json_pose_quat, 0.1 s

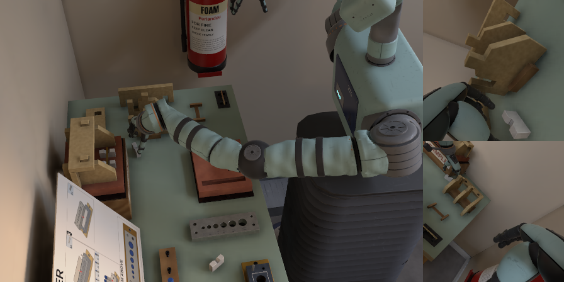R 291 -423 1092, 0 0 -100, 100 0 0, 81, tips 13 -10 103, 18 89 104, 3 90 105. L 663 -86 886, 32 12 -94, -37 93 -1, 39, tips 13 -4 105, 13 -75 105, 5 -37 62. Base. Camera 544 898 1931, -7 -68 -73, -100 10 1
{"right": {"position": [0.291, -0.423, 1.092], "rotation": [0.002, -0.707, -0.707, 0.000], "gripper": 0.081, "thumb": [0.013, -0.010, 0.103], "index": [0.018, 0.089, 0.104], "middle": [0.003, 0.090, 0.105]}, "left": {"position": [0.663, -0.086, 0.886], "rotation": [0.170, -0.188, 0.967, 0.030], "gripper": 0.039, "thumb": [0.013, -0.004, 0.105], "index": [0.013, -0.075, 0.105], "middle": [0.005, -0.037, 0.062]}, "base": [0.000, 0.000, 0.000]}

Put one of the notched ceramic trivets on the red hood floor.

{"right": {"rotation": [0.002, -0.707, -0.707, -0.001]}, "left": {"position": [0.662, -0.087, 0.883], "gripper": 0.036, "thumb": [0.013, -0.007, 0.105], "index": [0.013, -0.070, 0.105], "middle": [0.005, -0.036, 0.062]}}
